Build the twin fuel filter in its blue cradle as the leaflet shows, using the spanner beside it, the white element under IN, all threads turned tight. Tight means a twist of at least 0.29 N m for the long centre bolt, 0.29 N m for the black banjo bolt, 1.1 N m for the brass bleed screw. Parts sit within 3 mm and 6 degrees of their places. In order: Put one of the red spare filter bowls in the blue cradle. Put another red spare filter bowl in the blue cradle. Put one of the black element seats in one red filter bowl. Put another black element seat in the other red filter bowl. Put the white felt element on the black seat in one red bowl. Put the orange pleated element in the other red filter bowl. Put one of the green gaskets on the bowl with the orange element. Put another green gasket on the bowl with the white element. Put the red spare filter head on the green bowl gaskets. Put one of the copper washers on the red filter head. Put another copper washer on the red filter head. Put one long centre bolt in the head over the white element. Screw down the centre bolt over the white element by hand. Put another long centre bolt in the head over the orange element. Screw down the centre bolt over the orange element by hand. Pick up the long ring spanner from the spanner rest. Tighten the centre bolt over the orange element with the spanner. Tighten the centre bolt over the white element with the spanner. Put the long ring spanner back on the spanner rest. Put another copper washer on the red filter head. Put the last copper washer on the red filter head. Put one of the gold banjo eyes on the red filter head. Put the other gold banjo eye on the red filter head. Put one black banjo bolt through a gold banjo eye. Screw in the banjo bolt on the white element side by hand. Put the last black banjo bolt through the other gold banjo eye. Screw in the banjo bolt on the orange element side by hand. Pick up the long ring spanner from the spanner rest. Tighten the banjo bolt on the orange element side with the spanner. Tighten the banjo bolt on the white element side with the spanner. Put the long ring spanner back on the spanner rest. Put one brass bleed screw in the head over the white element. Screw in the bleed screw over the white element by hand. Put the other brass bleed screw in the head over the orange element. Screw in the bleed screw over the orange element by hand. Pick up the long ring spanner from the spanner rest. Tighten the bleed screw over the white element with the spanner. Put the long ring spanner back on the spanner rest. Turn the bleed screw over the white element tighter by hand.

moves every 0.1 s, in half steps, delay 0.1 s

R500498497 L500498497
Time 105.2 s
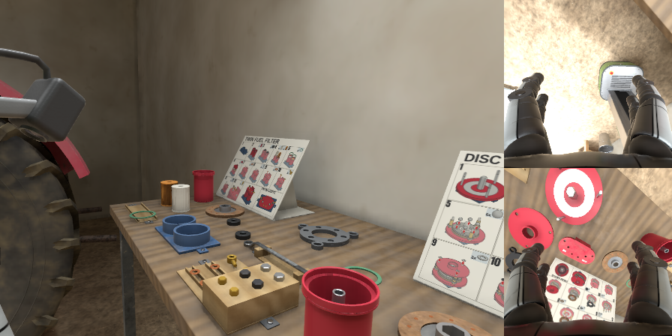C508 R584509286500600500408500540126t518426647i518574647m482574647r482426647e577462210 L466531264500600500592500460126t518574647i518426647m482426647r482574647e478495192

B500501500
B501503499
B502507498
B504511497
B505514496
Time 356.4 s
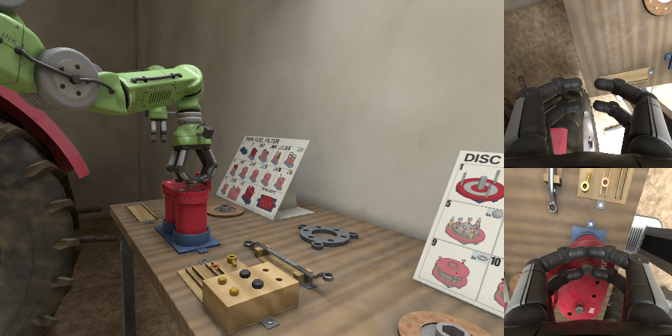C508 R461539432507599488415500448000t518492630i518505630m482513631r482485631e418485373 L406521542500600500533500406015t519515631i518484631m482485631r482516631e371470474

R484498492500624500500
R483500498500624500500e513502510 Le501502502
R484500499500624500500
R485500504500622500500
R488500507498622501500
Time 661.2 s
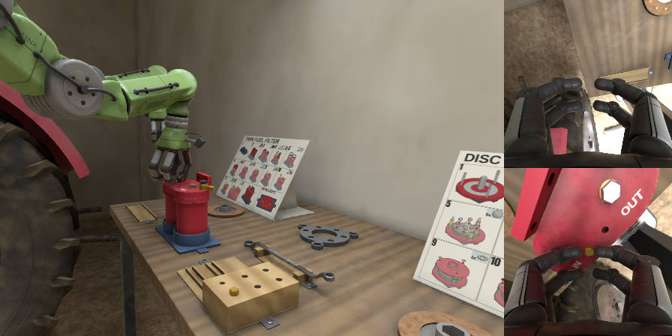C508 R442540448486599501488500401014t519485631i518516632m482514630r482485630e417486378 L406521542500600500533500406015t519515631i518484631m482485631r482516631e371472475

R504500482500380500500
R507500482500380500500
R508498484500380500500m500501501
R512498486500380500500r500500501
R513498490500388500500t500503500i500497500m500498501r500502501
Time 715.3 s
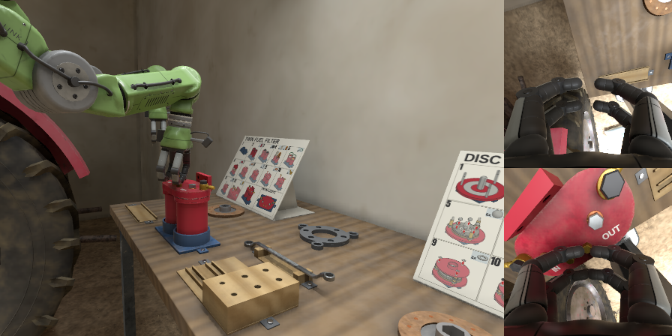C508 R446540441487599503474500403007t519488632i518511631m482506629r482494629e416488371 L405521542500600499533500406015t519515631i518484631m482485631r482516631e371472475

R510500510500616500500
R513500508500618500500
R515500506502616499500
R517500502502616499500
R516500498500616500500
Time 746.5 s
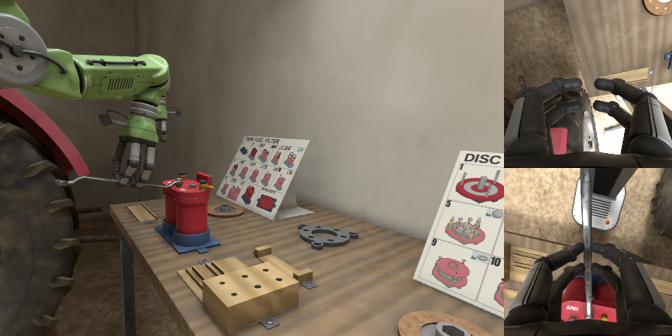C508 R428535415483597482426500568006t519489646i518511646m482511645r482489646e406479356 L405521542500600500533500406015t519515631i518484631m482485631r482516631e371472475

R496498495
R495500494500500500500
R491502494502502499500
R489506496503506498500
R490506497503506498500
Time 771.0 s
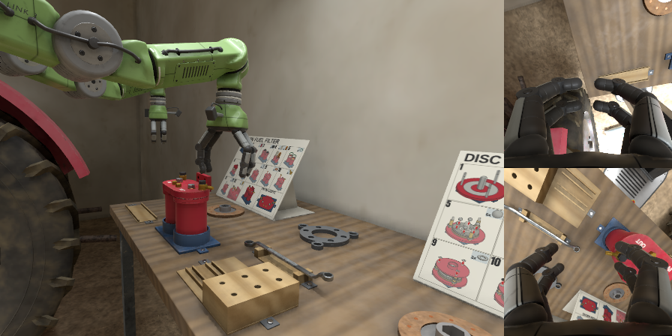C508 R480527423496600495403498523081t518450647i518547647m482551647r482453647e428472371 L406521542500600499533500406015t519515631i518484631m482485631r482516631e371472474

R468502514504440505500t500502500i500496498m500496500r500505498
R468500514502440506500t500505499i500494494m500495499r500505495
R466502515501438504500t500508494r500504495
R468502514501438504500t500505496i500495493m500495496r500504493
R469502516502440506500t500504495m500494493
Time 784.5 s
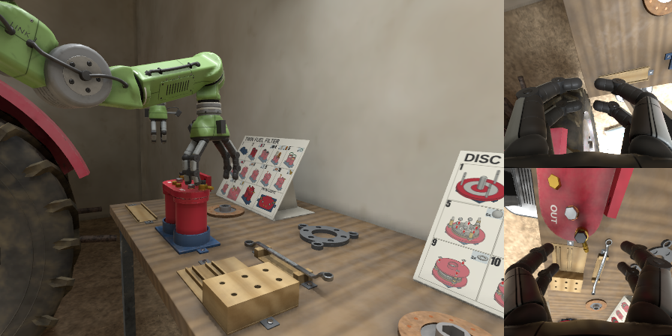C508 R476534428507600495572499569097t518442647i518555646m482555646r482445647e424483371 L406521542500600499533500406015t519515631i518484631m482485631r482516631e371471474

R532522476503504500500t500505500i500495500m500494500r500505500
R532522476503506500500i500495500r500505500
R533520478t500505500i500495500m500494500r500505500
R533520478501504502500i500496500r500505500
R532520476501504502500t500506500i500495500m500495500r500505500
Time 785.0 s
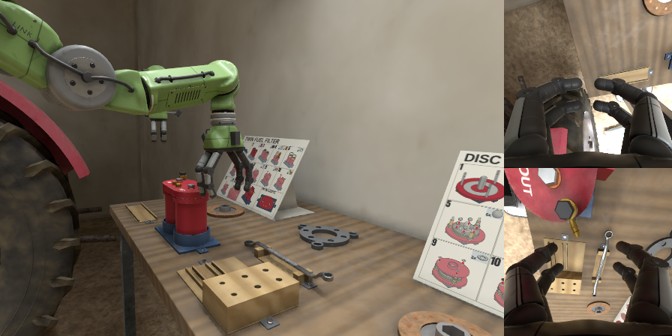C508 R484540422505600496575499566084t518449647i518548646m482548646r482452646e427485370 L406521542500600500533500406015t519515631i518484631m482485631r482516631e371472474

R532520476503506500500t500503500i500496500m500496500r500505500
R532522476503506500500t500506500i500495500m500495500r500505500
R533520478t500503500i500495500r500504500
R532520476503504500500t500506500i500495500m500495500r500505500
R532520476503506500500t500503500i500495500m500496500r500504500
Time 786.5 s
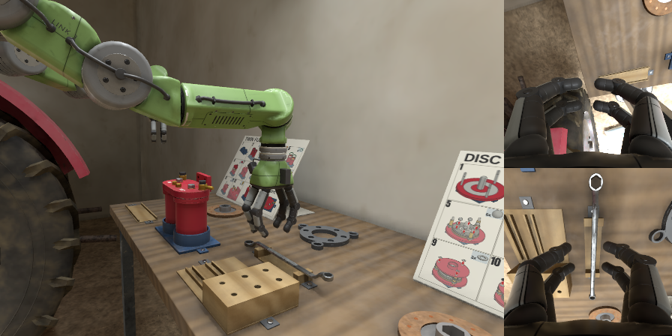C508 R511558406500600499583500556043t518470647i518529647m482529646r482471647e445483368 L406521542500600500533500406015t519515631i518484631m482485631r482516631e371472474

R530518477t500503499
R519510486t500507498i500491498m500491498r500509498
Rt500502500i500498500m500498500r500502500
Rt500505499i500493498m500493498r500507498
Rt500498501i500504501m500504501r500497501
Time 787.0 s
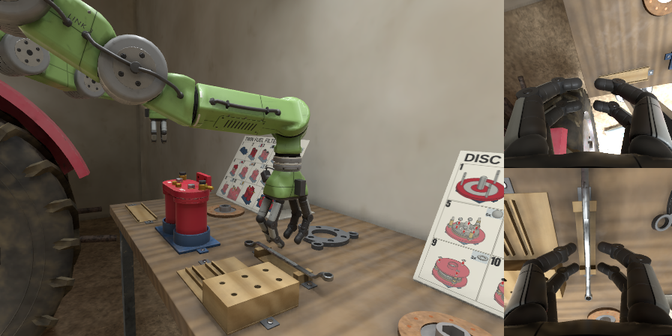C508 R516561403500600500584500554029t518477646i518521646m482522646r482478646e449482368 L406521542500600500533500406015t519515631i518484631m482485631r482516631e371472474

R496498498500502500500m500503501r500497501
hold
R499508498t500501500i500498500m500498500r500502500
R497524500t500506499i500490498m500491498r500509498
R496534501t500504500i500496500m500496500r500503500
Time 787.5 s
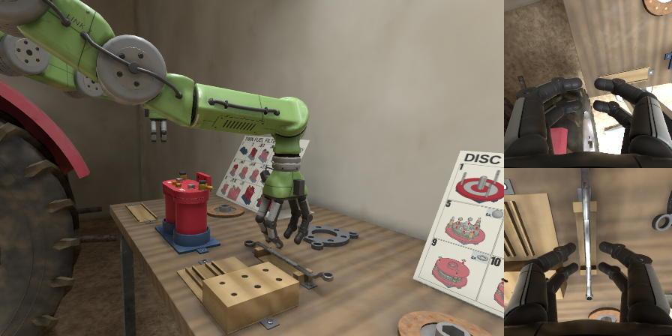C508 R516562403500600500585500553031t518476646i518523646m482523646r482477646e449482369 L406521542500600500533500406015t519515631i518484631m482485631r482516631e371472474

R496536501t500507498i500491497m500490497r500510497
R496532501t500500501i500502501m500502501r500498501
R497526500
R498518497
R498508497
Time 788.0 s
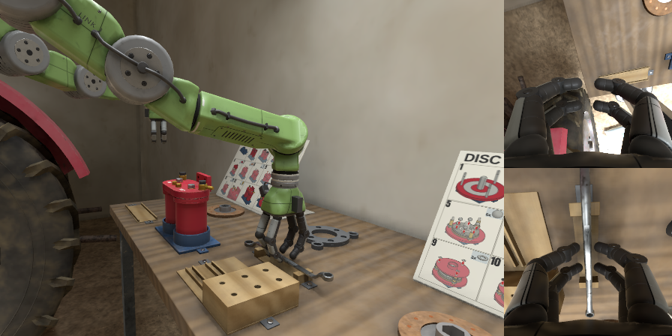C508 R515571404500600500585500553023t518480647i518519646m482519646r482481646e451481370 L406521542500600500533500406015t519515631i518484631m482485631r482516631e371472474

hold
hold
Rt500506500i500496500m500496500r500505500
hold
Rt500506500i500496500m500495500
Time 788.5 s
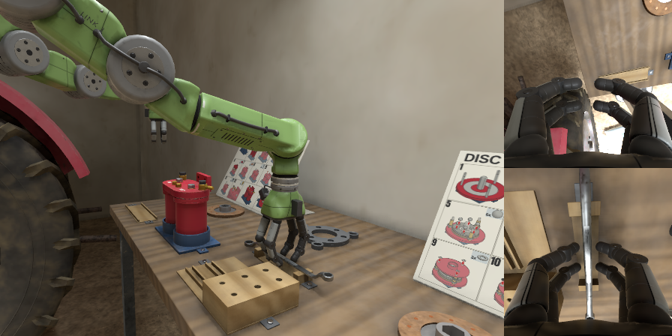C508 R515572404500600500585500553018t518484647i518518646m482518646r482483647e451481370 L406521542500600500533500406015t519515631i518484631m482485631r482516631e371472474

Rt500506500i500495500m500495500r500505500
Rt500505500m500495500r500505500
Rt500501500i500495500m500495500r500505500
Ri500500501m500499500r500505500
Rt500507497i500493497m500492497r500507497
Rt500519491i500477488m500477488r500523488
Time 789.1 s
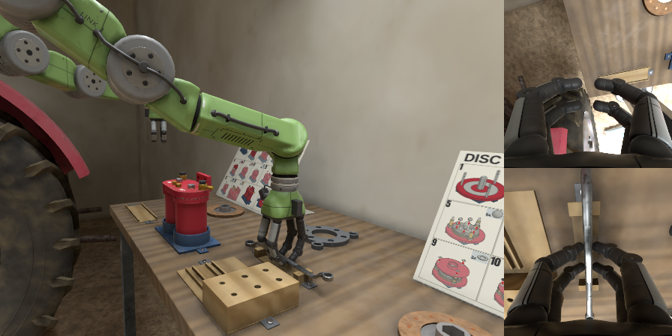C508 R515572404500600500585500553010t518488647i518514647m482514647r482488647e451481370 L406521542500600500533500406015t519515631i518484631m482485631r482516631e371472474

Rt500528484i500463477m500463477r500536476
Rt500529482i500460473m500460473r500539473
Rr500538474
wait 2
Rt500527484
hold
R497496500
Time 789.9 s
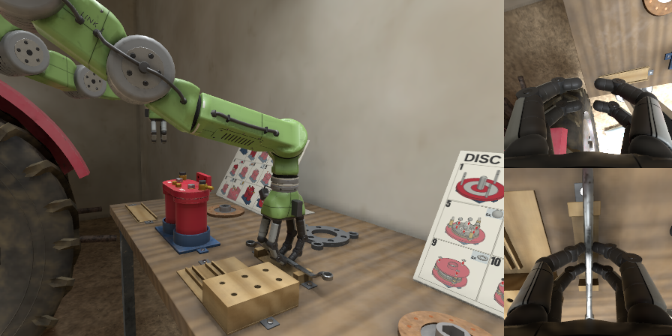C508 R515572404500600500585500553006t518491646i518512646m482512646r482490645e451481370 L406521542500600500533500406015t519515631i518484631m482485631r482516631e371472474

hold
hold
hold
R498488497
R498478497
R498464497
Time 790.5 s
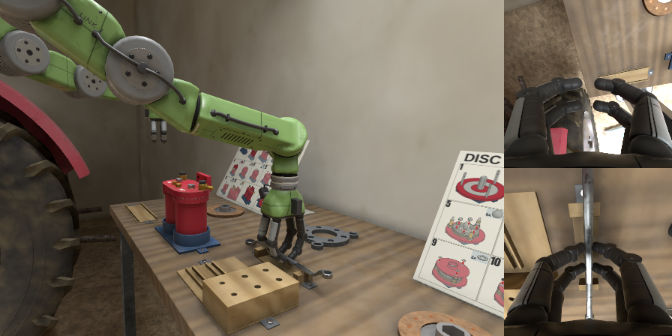C508 R515570404500600500585500553006t518491646i518512646m482512646r482490645e450482370 L406521542500600500533500406015t519515631i518484631m482485631r482516631e371472474

R498450497
R499424498
R499402498
R496390498500498500500
R490392500498494501500
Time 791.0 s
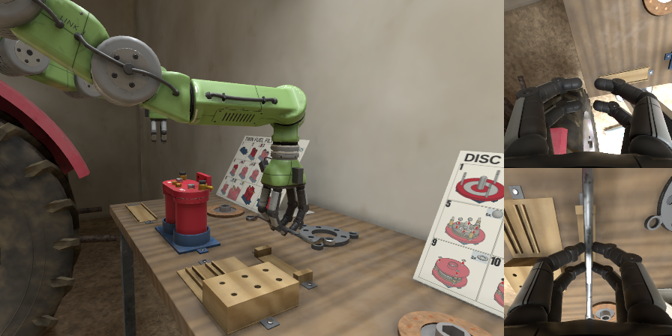C508 R515549404501600501584499554006t518491646i518512646m482512646r482490645e446482367 L406521542500600499533500406015t519515631i518484631m482485631r482516631e371472474

R475396504497486502500
R456404508496476505500e484468505
R434422512496462505500e470472503
R415440516495452506500
R402462519494444509500
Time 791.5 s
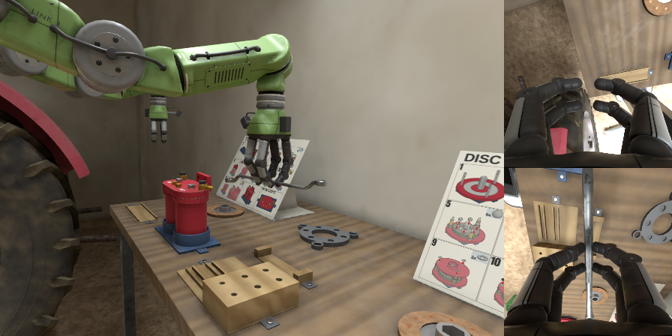C508 R502527406499600498568502574006t518491646i518512646m482512646r482490645e437477367 L406521542500600499533500406015t519515631i518484631m482485631r482516631e371472474

R396478521494440509500
R393490520496438511500
R393492520496438511500r500537475
R393494520497438512500
R394494519498440511500
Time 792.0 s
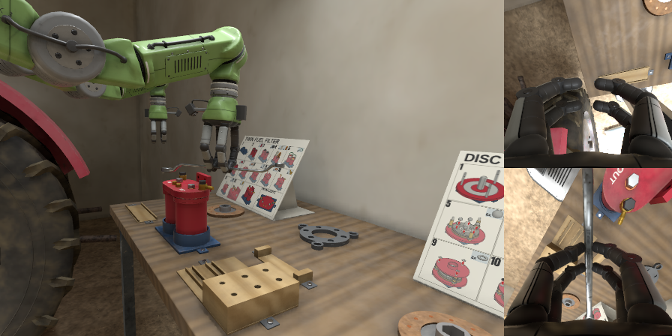C508 R474523412494600493519508598006t518491646i518512646m482512646r482490645e422475364 L406521542500600499533500406015t519515631i518484631m482485631r482516631e371472474

R394494519500440513500
R393494520498438514500
R393494520498438514500
R394494519501438514500
R396498518501442514500
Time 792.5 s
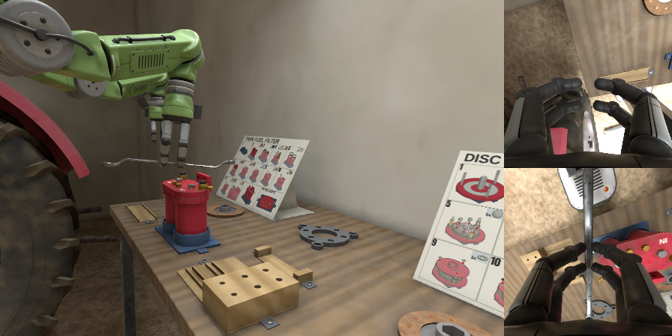C508 R444522419489599487459507591006t518491646i518512646m482512646r482490645e412471361 L406521542500600499533500406015t519515631i518484631m482485631r482516631e371472475

R400502517501444514500
R412514516502450513500
R422526513502456513500
R444542509503468510500
R465548504502480506500
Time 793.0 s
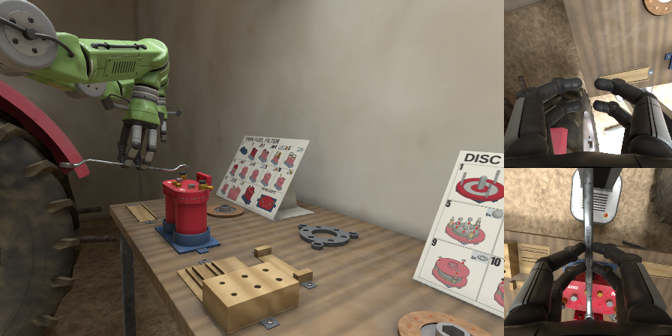C508 R426527423486598484429501570006t518491646i518512646m482512646r482490645e407473361 L406521542500600500533500406015t519515631i518484631m482485631r482516631e371472474

R483534500
R494512499501498502500
R500500497
hold
hold
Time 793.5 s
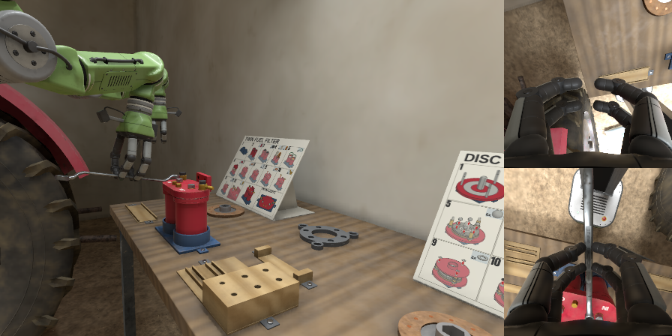C508 R424532423485597484426500567006t518491646i518512646m482512646r482490645e407476360 L406521542500600500533500406015t519515631i518484631m482485631r482516631e371472474

hold
hold
R500500497
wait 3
R501504494500498500500m500461473r500536476
R502510493500496500500
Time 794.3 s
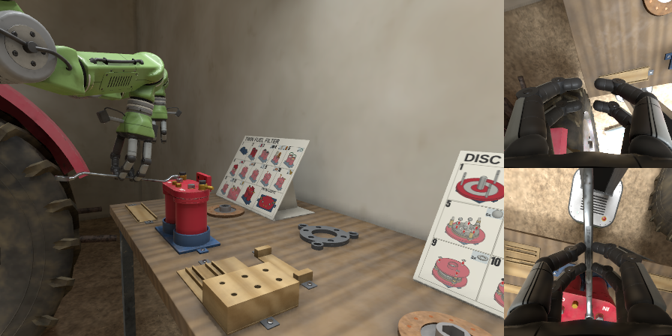C508 R424532423485597484426500567006t518491646i518512646m482512646r482490645e407476360 L406521542500600499533500406015t519515631i518484631m482485631r482516631e371472474

R501510494500496500500
R499506496
R496504495
R495502494
R494498492
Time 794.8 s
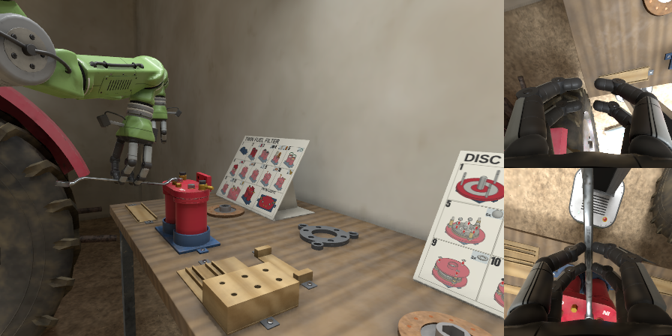C508 R424535422485597483425500566006t518490646i518512646m482512646r482490645e406477360 L406521542500600499533500406015t519515631i518484631m482485631r482516631e371472474

R493498490e498492494
R492502493502502499500
R490506497502506499500
R492506499503506498500
R496506498503502498500
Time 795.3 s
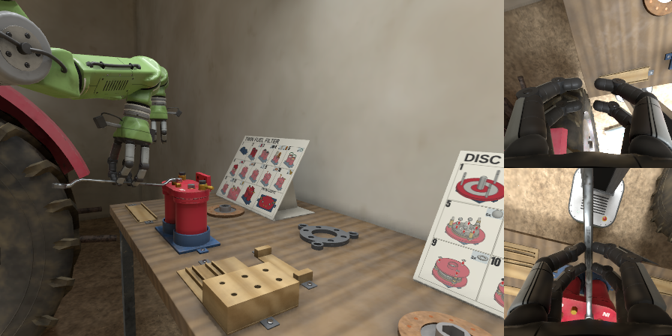C508 R422535422486598485426500568006t518490646i518512646m482512646r482490645e405477358 L406521542500600499533500406015t519515631i518484631m482485631r482516631e371472474

R501506494503498498500
R507504492502494499500
R510502493500492500500
R510498493498490501500
hold
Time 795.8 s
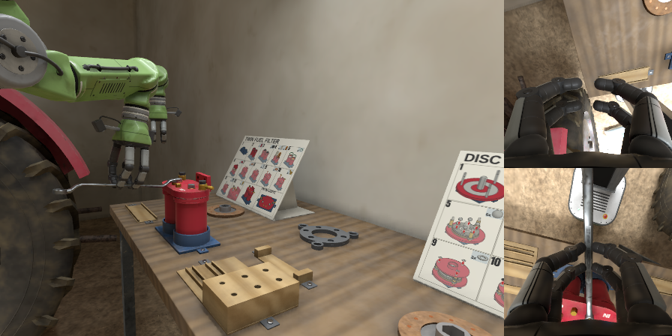C508 R423537421488598486424500565006t518490646i518512646m482512645r482490645e405478357 L405521542500600500533500406015t519515631i518484631m482485631r482516631e371471474

R501496494498498501500
R497496500498504501500
R494498502498508501500
R494500502
R497498500
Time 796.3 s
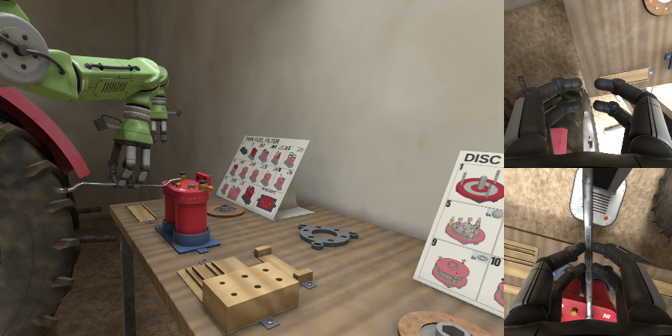C508 R423536421487598485424500566006t518490646i518512646m482512645r482490645e405478358 L406521542500600499533500406015t519515631i518484631m482485631r482516631e371471475

hold
hold
R490498507500506500500
R480498517500512500500
R477498522500516500500
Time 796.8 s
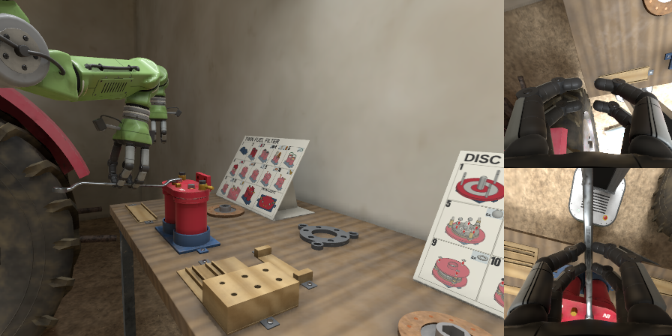C508 R422536422487598485427501568006t518491646i518512646m482511645r482490646e405478359 L406521542500600500533500406015t519515631i518484631m482485631r482516631e371472474

R480498523501516502500
R485496516501512502500t500528483m500463475r500537477
hold
hold
Rr500538476
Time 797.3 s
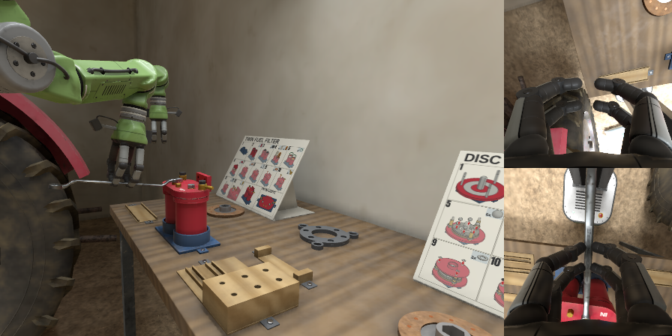C508 R419536426486598487434501575006t518490646i518512646m482510645r482488646e406479361 L406521542500600500533500406015t519515631i518484631m482485631r482516631e371472474

R495498504501500502500
R488498514501512502500
R482496523500522500500
R484496519500516500500
hold
hold
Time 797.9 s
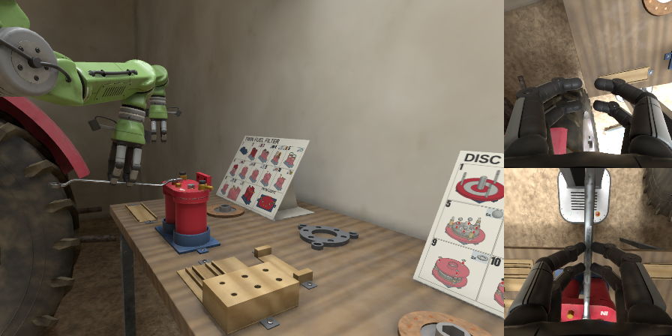C508 R417537429485598488443501582006t518490646i518512646m482510645r482488646e406480363 L406521542500600500533500406015t519515631i518484631m482485631r482516631e371472474

hold
R491494512501508502500
R487496520501516502500m500464476
R489496518501512502500
hold
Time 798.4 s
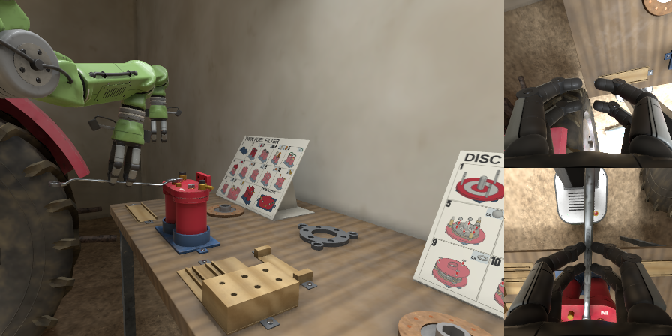C508 R416537431484598489449501586006t518490646i518511646m482510645r482488646e406481364 L406521542500600500533500406015t519515631i518484631m482485631r482516631e371472474

hold
R495494506501500502500
R495494506501502502500
R494494512501506502500
R492494516501508502500
R491494514501506502500
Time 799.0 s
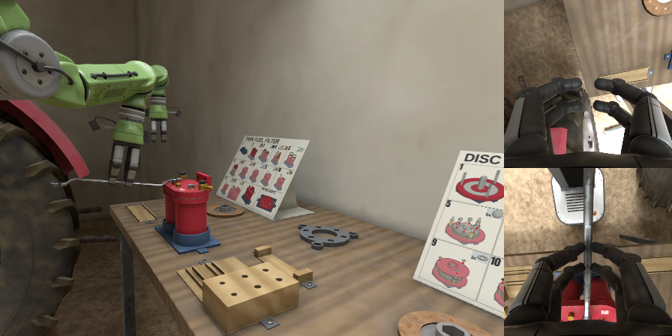C508 R415537432483598490452501588006t518489646i518511646m482510645r482488646e406482365 L406521542500600500533500406015t519515631i518484631m482485631r482516631e371471475

Rt500530482i500462474m500465477
hold
hold
R494494512501504502500
R492494516501508502500
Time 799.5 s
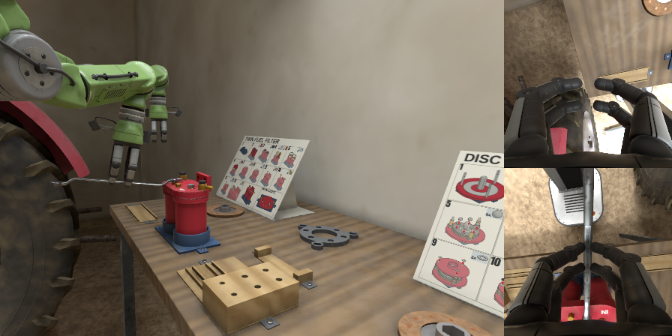C508 R415537433483598490455501589006t518489646i518511646m482510645r482488646e406482365 L406521542500600500533500406015t519515631i518484631m482485631r482516631e371471475

hold
R496494511501502502500
R494494509
hold
hold
R494494512503504500500
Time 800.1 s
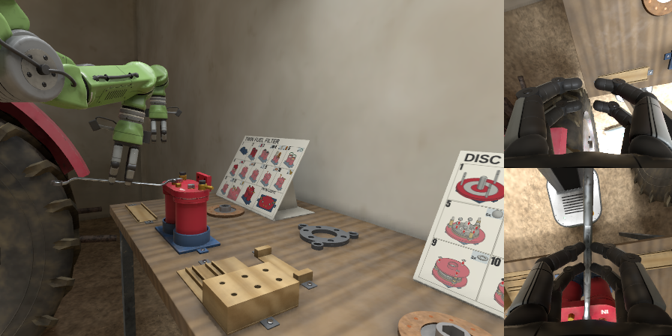C508 R414537434482598491458501591006t518489646i518511646m482510645r482488646e406482366 L406521542500600500533500406015t519515631i518484631m482485631r482516631e371471475

R494494515503508500500
hold
R496492511
R496492511501500502500t500531480m500466478
hold
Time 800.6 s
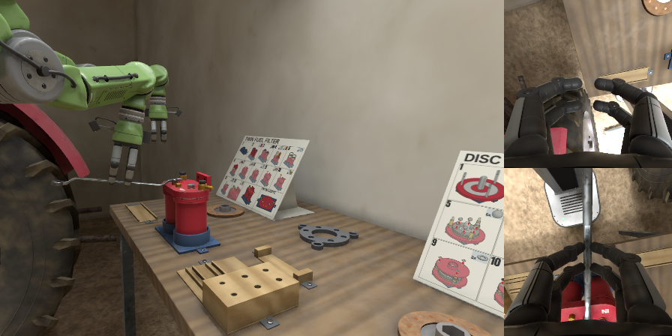C508 R414537435482598492461501592006t518489647i518511646m482510645r482488646e406483366 L406521542500600500533500406015t519515631i518484631m482485631r482516631e371471475

R498492507
R501494494502496499500
R504498482504494495500
R502502483505494494500m500465478r500539475
R502502489504498492500
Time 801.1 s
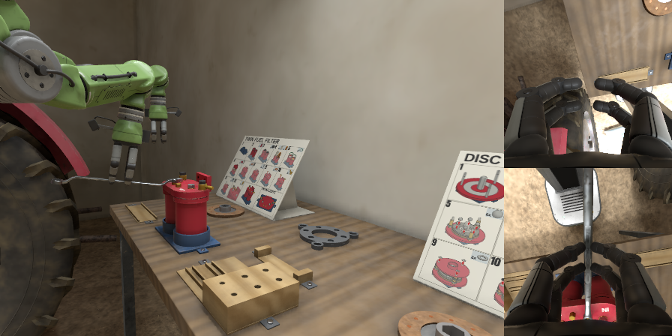C508 R415537433485599493458500591005t518490646i518511646m482511645r482489646e405483363 L405521542500600499533500406015t519515631i518484631m482485631r482516631e371471475

R500502493502500493500
R497500492504500495500m500463476
R498494494
R500488497500500500500
R499478498496500505500
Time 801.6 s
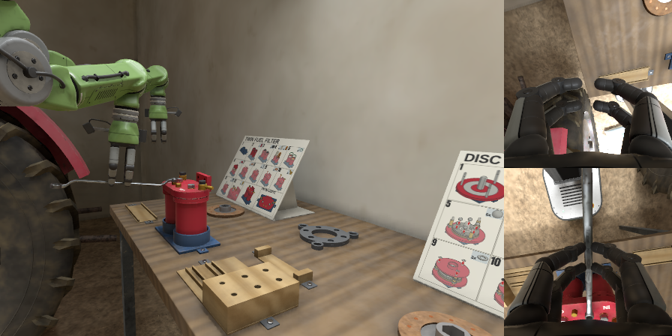C508 R415537433489599495457500591005t518490646i518512646m482511646r482490646e404484361 L406521542500600500533500406015t519515631i518484631m482485631r482516631e371472474

R499472498496500511500
R500480497
hold
R500498497
hold
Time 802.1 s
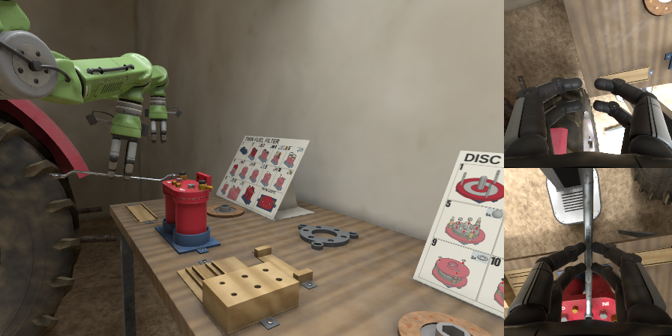C508 R415533432484599493457500591005t518490646i518512646m482511646r482490646e405481363 L406521542500600499533500406015t519515631i518484631m482485631r482516631e371472474

R505494496500502500500
R530478487498514497500
R562464479496526495500
R582466473498532494500
R588478471498536494500
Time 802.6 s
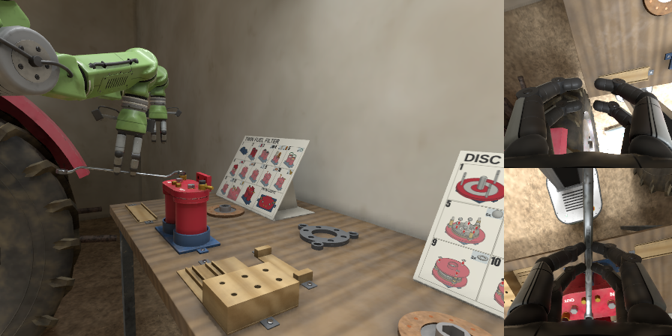C508 R423528430486599493469502595005t518490646i518512646m482511646r482490646e407479362 L405521542500600499533500406015t519515631i518484631m482485631r482516631e371471474

R590486470497536492500e520486500
R590488470497536492500
R590490470497536492500
R588490471497538492500
R588490471497538492500
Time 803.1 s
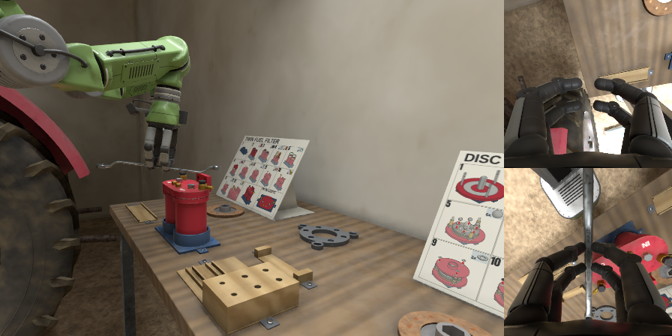C508 R447525423489599495502505600005t518490646i518512646m482511646r482490646e413477362 L406521542500600500533500406015t519515631i518484631m482485631r482516631e371472474

R590490470498536494500
R590490470500536493500
R590490470500536493500
R588490471500536493500
R588490471500536493500t500529482m501462475r501537476
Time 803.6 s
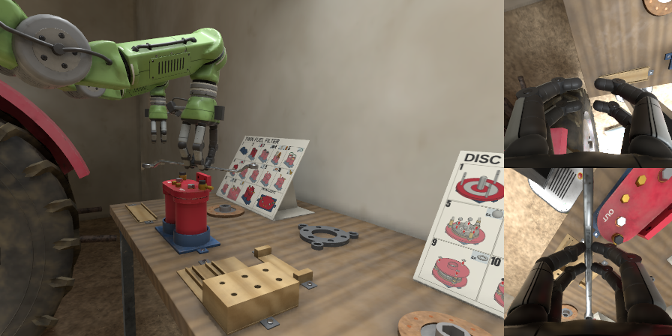C508 R471523416492600497535505594005t518490646i518512646m482511646r482490646e423476365 L406521542500600500533500406015t519515631i518484631m482485631r482516631e371472474

R587490470500536493500
R587490470500536493500
R590492470501538494500e552488509
R588496471501538494500
R584508472501536494500
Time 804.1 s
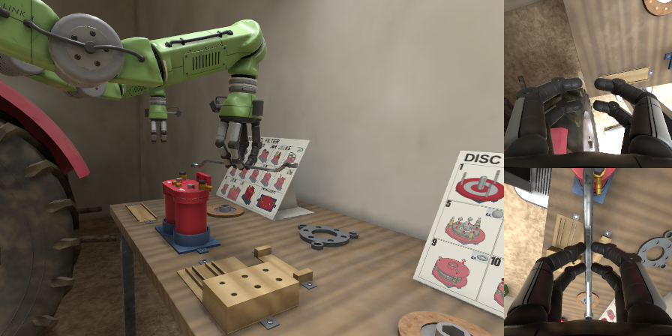C508 R497521408496600499567504574005t518490646i518512646m482511646r482490646e436474367 L406521542500600500533500406015t519515631i518484631m482485631r482516631e371472474

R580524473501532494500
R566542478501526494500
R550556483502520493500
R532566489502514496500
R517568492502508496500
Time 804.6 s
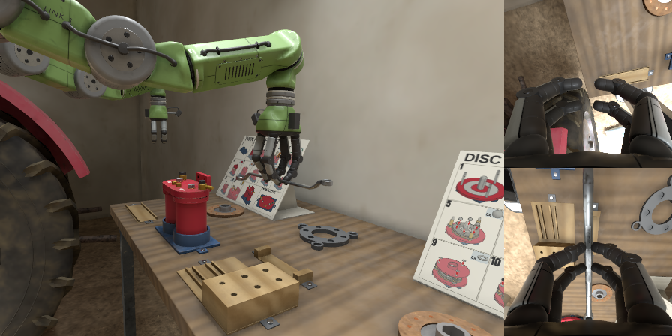C508 R513532403499600499581501558005t518490646i518512646m482511646r482490646e446477367 L406521542500600500533500406015t519515631i518484631m482485631r482516631e371472474

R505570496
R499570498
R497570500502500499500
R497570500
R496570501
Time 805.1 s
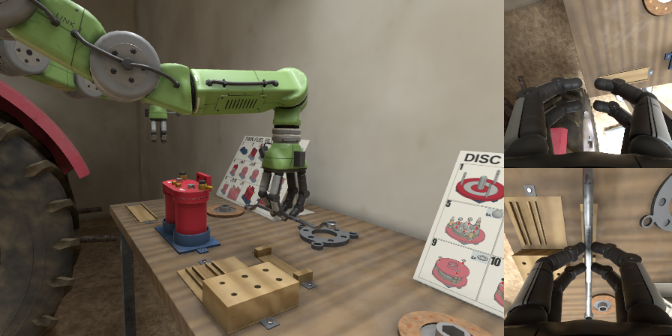C508 R515550403499600500583501556005t518490646i518512646m482511646r482490646e447481368 L406521542500600500533500406015t519515631i518484631m482485631r482516631e371472474

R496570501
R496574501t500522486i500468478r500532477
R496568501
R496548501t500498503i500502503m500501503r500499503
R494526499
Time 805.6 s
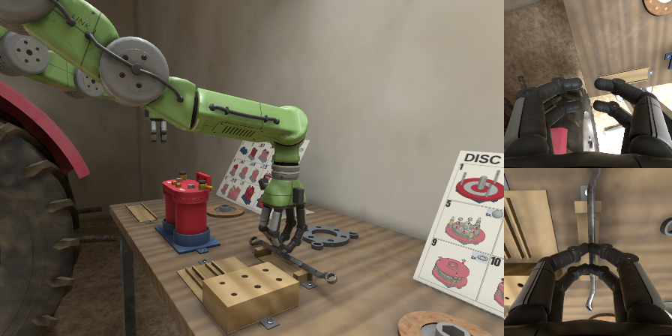C508 R515568403499600500583501556000t518496644i518505643m482504643r482495644e450482369 L406521542500600500533500406015t519515631i518484631m482485631r482516631e371472474

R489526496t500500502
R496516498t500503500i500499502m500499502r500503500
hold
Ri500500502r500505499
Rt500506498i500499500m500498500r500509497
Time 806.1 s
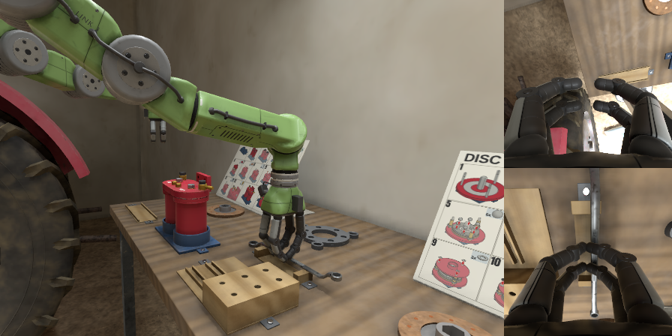C508 R515569403501600500583499556000t518492648i518504645m482503645r482491648e451482369 L405521542500600499533500406015t519515631i518484631m482485631r482516631e371471475

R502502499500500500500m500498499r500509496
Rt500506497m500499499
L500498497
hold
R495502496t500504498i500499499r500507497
